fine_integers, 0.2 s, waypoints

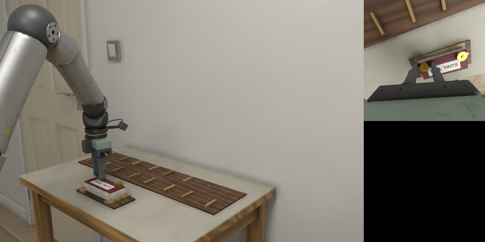R 493 199 56, 0 0 -100, -25 -97 0, 35. Base. Camera -134 -690 466, 74 64 -22, 65 -76 -1
49258,19931,5553,-31161,3924,-39,3523,0,0,0

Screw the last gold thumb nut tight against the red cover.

49248,19906,5530,-31291,-2640,-35,3523,1,8,3
